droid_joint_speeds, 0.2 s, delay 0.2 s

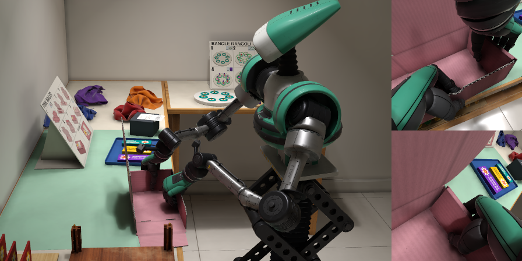R joints 41 23 -54 101 10 -114 112, 474 -124 823, 4 10 -99, 41 -91 -8, 19, tips 15 29 123, 20 66 125, 4 60 123, -13 60 121, -27 63 109. L joints 31 37 -58 121 23 -65 71, 396 -12 825, -12 -41 -91, -99 9 9, 0, tips 16 -35 123, 21 -47 124, 4 -46 123, -12 -45 121, -28 -49 109. Torso joints 268. Base. Camera 627 1631 1688, -17 -92 -35, -99 17 3

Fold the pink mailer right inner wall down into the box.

[0.00, 0.00, 0.00, 0.01, 0.00, -0.01, 0.00, 1.00, 0.007, 0.021, -0.010, 0.000, -0.030, -0.008, -0.004, -0.025, -0.007, 0.000, -0.020, 0.000, 0.000, -0.025, 0.000, -0.01, 0.01, 0.00, 0.01, 0.00, 0.00, 0.00, 1.00, 0.000, 0.000, 0.000, 0.000, 0.000, 0.000, 0.000, 0.000, 0.000, 0.000, 0.000, 0.000, 0.000, 0.000, 0.000, 0.000, 0.000, 0.000, 0.00]
